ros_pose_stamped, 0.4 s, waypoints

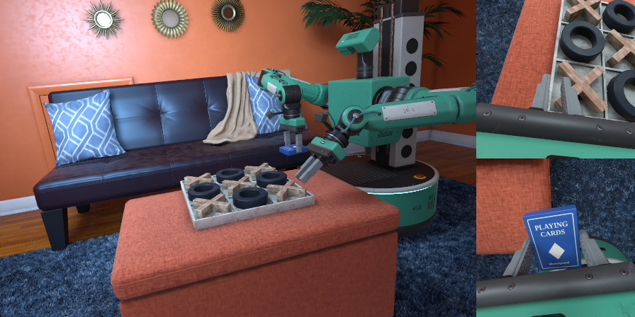R 507 161 498, -1 0 -100, 15 -99 0, 66. L 655 516 508, 77 0 -64, 0 -100 0, 17. Camera 1021 1230 788, -25 -93 -26, -96 28 -9
right_pose: {position: {x: 0.5068, y: 0.1612, z: 0.4978}, orientation: {x: 0.997, y: 0.074, z: -0.004, w: 0.002}}
right_gripper: {position: 0.0658}
left_pose: {position: {x: 0.6549, y: 0.5161, z: 0.5083}, orientation: {x: -0.906, y: 0.000, z: -0.423, w: 0.000}}
left_gripper: {position: 0.0170}

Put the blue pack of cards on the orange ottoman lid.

right_pose: {position: {x: 0.5013, y: 0.2492, z: 0.4673}, orientation: {x: 0.998, y: 0.059, z: 0.001, w: 0.000}}
right_gripper: {position: 0.0558}
left_pose: {position: {x: 0.6554, y: 0.5155, z: 0.5087}, orientation: {x: -0.906, y: 0.001, z: -0.423, w: 0.000}}
